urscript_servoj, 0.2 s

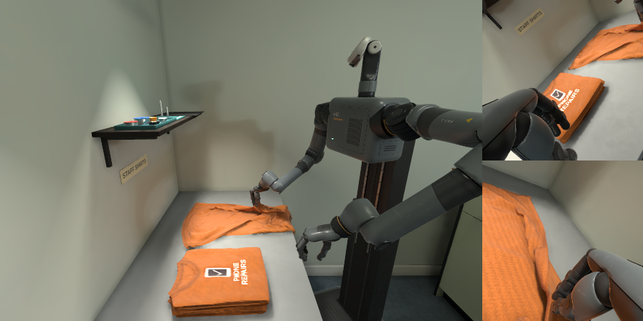R joints -12 28 -27 98 -17 -83 107, 407 -357 78, 1 1 -100, 27 -96 0, 0, tips 16 38 124, 24 50 125, 6 50 126, -13 48 121. L joints 41 93 -90 113 -68 -1 141, 420 252 203, 7 -6 -100, -80 59 -9, 28, tips 17 -24 124, 26 -69 125, 6 -69 125, -15 -69 121. Torso joints 870. Base. Camera 808 785 722, -26 -92 -29, -96 27 -2
servoj([-0.2008, 0.4901, -0.4673, 1.7062, -0.2904, -1.4473, 1.8627]) # right
rq_move(255) # right
set_thumb([0.016, 0.038, 0.124]) # right
set_index([0.024, 0.050, 0.125]) # right
set_middle([0.006, 0.050, 0.126]) # right
set_ring([-0.013, 0.048, 0.121]) # right
servoj([0.7074, 1.6157, -1.5653, 1.9701, -1.1917, -0.0194, 2.4656]) # left
rq_move(180) # left
set_thumb([0.017, -0.024, 0.124]) # left
set_index([0.026, -0.069, 0.125]) # left
set_middle([0.006, -0.069, 0.125]) # left
set_ring([-0.015, -0.069, 0.121]) # left
set_torso([0.870])
set_base([0.000, 0.000, 0.0000])

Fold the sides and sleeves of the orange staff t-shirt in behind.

servoj([-0.1686, 0.4605, -0.4880, 1.6693, -0.3049, -1.4549, 1.8745]) # right
set_thumb([0.021, 0.068, 0.111]) # right
set_index([0.022, 0.033, 0.117]) # right
set_middle([0.006, 0.039, 0.120]) # right
set_ring([-0.012, 0.048, 0.121]) # right
set_thumb([0.016, -0.024, 0.123]) # left
set_index([0.025, -0.069, 0.124]) # left
set_ring([-0.014, -0.069, 0.121]) # left
set_base([0.000, 0.000, 0.0002])
